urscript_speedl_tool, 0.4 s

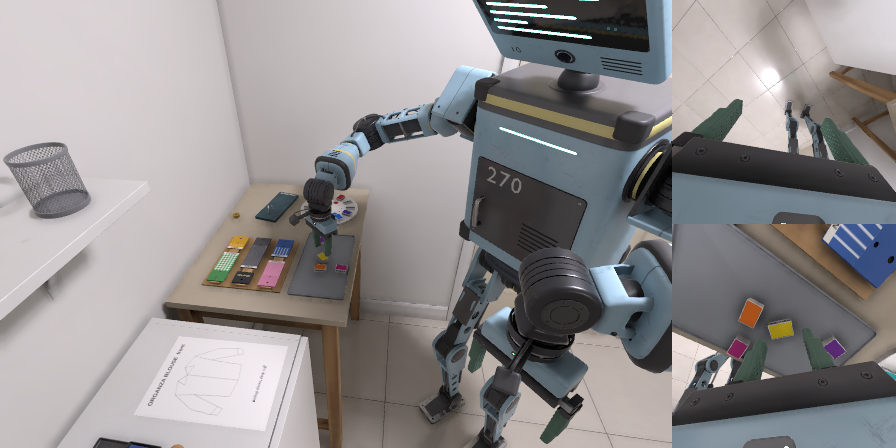R -62 733 921, 1 100 0, -59 0 81, 50. L 233 499 282, 0 100 0, -53 0 85, 110. Base. Camera 786, -1 57 82, 100 3 0

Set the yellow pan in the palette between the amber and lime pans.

speedl(in_tool([0.005, -0.005, 0.001, 0.00, 0.00, 0.00]), a=5) # right
rq_move(138) # right
speedl(in_tool([0.000, 0.000, 0.000, 0.00, 0.00, 0.00]), a=5) # left
rq_move(0) # left
set_base([0.000, 0.000, 0.000])
